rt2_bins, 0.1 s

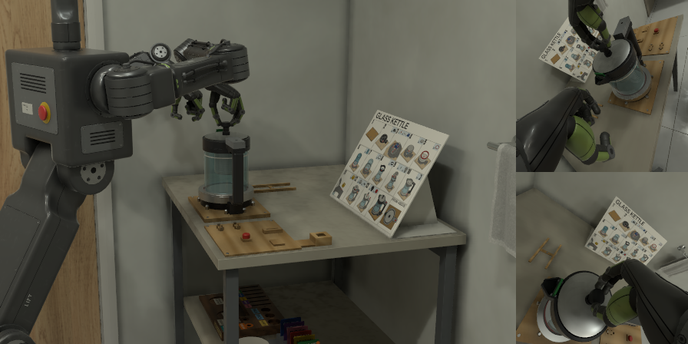R 540 51 249, 0 1 -100, 80 -60 -1, 22, tips 15 28 124, 24 66 125, 7 64 124, -10 43 56, -22 42 51. L 555 250 220, -1 2 -100, -37 93 2, 20, tips 17 -23 106, 17 -72 107, 6 -44 74, -10 -40 66, -21 -39 60. Base. Camera -842 -1546 623, 67 71 -24, 73 -69 0

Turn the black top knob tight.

0 128 128 128 128 127 163 188 128 125 128 128 130 128 128 130 128 128 128 128 128 128 128 128 128 128 128 128 128 201 128 128 128 128 128 128 128 128 128 128 128 128 128 128 128 128 128 128
